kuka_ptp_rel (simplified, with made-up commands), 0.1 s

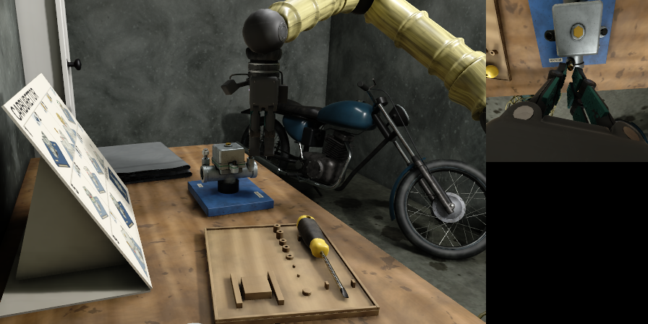R joints 142 46 46 116 120 74 57, 637 -223 938, 0 0 -100, -8 -100 0, 13. Torso joints 448. Camera 746 655 1164, -8 -96 -28, -100 8 1

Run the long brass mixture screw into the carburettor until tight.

PTP_REL {A1 -0.94, A2 1.18, A3 1.31, A4 -0.06, A5 -1.09, A6 0.91, A7 -10.95}
GRIP(23.1)
